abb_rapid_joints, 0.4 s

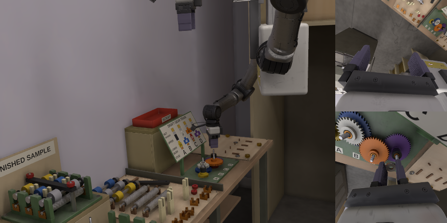R joints 21 47 -64 120 39 -85 48, 310 -209 110, 0 0 -100, 27 -96 0, 23. L joints 12 125 12 104 130 -103 18, 327 461 729, 0 0 -100, 0 -100 0, 94. Torso joints 498. Base. Camera 173 1678 756, 18 -95 -23, -98 -17 -7
T_ROB_R: MoveAbsJ [21.1,47.3,-64.3,119.7,38.8,-84.9,48.3], vmax, fine, tool0;
T_ROB_R: g_MoveTo 23.2;
T_ROB_L: MoveAbsJ [12.2,125.0,11.7,103.8,130.5,-103.1,18.5], vmax, fine, tool0;
T_ROB_L: g_MoveTo 94.0;
Set_torso [497.8];
Set_base [0.0,0.0,0.0];

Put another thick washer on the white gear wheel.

T_ROB_R: MoveAbsJ [26.2,32.6,-65.6,110.7,37.1,-91.5,50.3], vmax, fine, tool0;
T_ROB_R: g_MoveTo 0.1;
T_ROB_L: MoveAbsJ [12.3,124.9,11.7,103.9,130.5,-103.1,18.5], vmax, fine, tool0;
